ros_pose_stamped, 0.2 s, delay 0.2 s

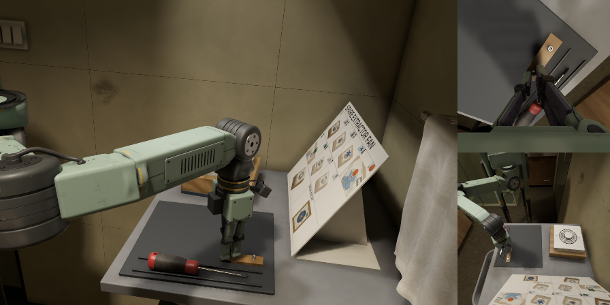R 674 -144 39, 0 0 -100, 22 -97 0, 8. Base. Camera 496 -749 522, 24 89 -39, 97 -23 7
pose: {position: {x: 0.6744, y: -0.1439, z: 0.0393}, orientation: {x: -0.994, y: -0.112, z: -0.001, w: 0.001}}
gripper: {position: 0.0077}
base: {forward: 0.0000, left: 0.0000, turn_left: 0.000}

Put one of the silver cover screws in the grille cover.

pose: {position: {x: 0.6763, y: -0.1380, z: 0.1154}, orientation: {x: -0.994, y: -0.107, z: 0.002, w: 0.001}}
gripper: {position: 0.0000}
